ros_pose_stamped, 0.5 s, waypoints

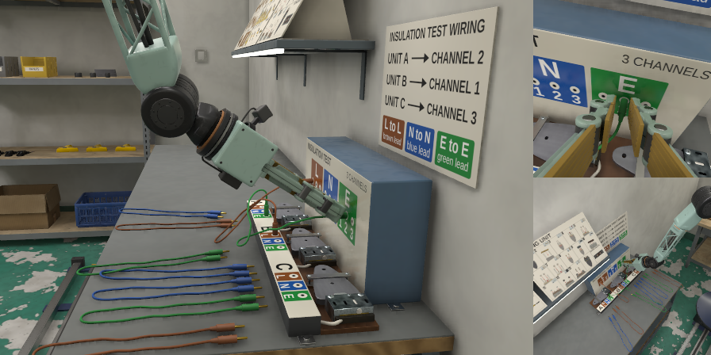R 850 540 144, 82 9 -57, 11 -99 0, 21. Base. Camera 618 -262 404, 14 96 -24, 99 -14 1
pose: {position: {x: 0.8500, y: 0.5399, z: 0.1439}, orientation: {x: -0.884, y: -0.046, z: -0.464, w: 0.026}}
gripper: {position: 0.0208}
base: {forward: 0.0000, left: 0.0000, turn_left: 0.000}

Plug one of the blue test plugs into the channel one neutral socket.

pose: {position: {x: 0.7561, y: 0.5390, z: 0.1957}, orientation: {x: -0.884, y: -0.046, z: -0.464, w: 0.024}}
base: {forward: 0.0001, left: 0.0000, turn_left: 0.000}
